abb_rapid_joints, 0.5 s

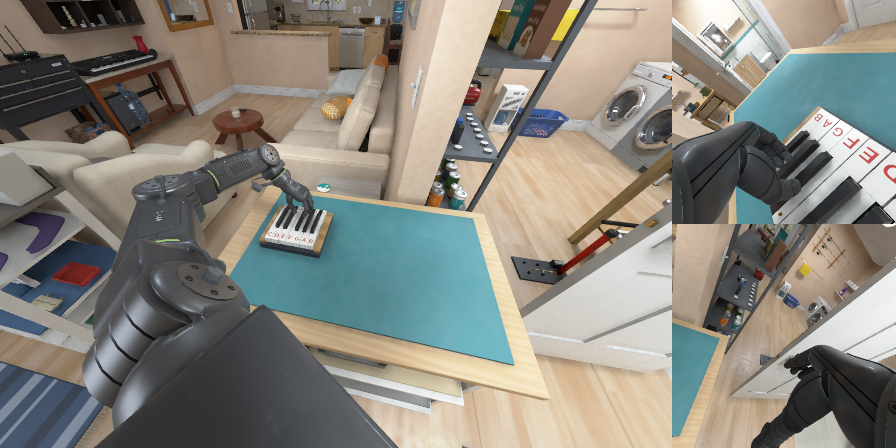R joints 162 31 -135 76 -54 76 -151, 518 -217 1413, 0 0 -100, 100 0 0, 81, tips 13 -10 103, 18 89 104, 3 90 105, -11 90 102, -24 88 86. L joints 35 75 -42 65 119 -75 -89, 443 516 917, 0 1 -100, -43 90 1, 23, tips 12 -22 105, 18 -57 105, 3 -58 105, -10 -58 102, -23 -59 92. Torso joints 763. Base. Head 42 46. Camera 113 56 1434, 52 46 -72, 67 -74 0
T_ROB_R: MoveAbsJ [161.8,30.7,-135.0,76.3,-54.3,75.7,-151.0], vmax, fine, tool0;
T_ROB_R: g_MoveTo 80.6;
T_ROB_R: Set_thumb [12.6,-10.4,103.3];
T_ROB_R: Set_index [17.7,89.0,104.3];
T_ROB_R: Set_middle [3.3,89.6,105.3];
T_ROB_R: Set_ring [-10.5,89.9,102.2];
T_ROB_R: Set_little [-23.7,87.8,85.8];
T_ROB_L: MoveAbsJ [34.9,75.3,-42.2,64.6,118.8,-75.0,-88.9], vmax, fine, tool0;
T_ROB_L: g_MoveTo 23.1;
T_ROB_L: Set_thumb [12.0,-21.6,104.6];
T_ROB_L: Set_index [17.8,-57.1,105.0];
T_ROB_L: Set_middle [3.3,-57.6,105.1];
T_ROB_L: Set_ring [-10.2,-57.9,102.1];
T_ROB_L: Set_little [-23.5,-59.5,91.9];
Set_torso [762.6];
Set_base [0.0,0.0,0.0];
Set_head [41.9,46.0];

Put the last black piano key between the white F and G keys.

T_ROB_L: MoveAbsJ [33.8,87.2,-39.8,78.6,122.1,-66.7,-68.5], vmax, fine, tool0;
T_ROB_L: g_MoveTo 49.5;
T_ROB_L: Set_thumb [13.0,-8.3,104.6];
T_ROB_L: Set_index [17.8,-70.2,105.1];
T_ROB_L: Set_middle [3.3,-70.6,105.1];
T_ROB_L: Set_ring [-10.2,-70.6,102.1];
T_ROB_L: Set_little [-23.0,-71.5,91.9];
Set_base [0.0,0.1,0.0];
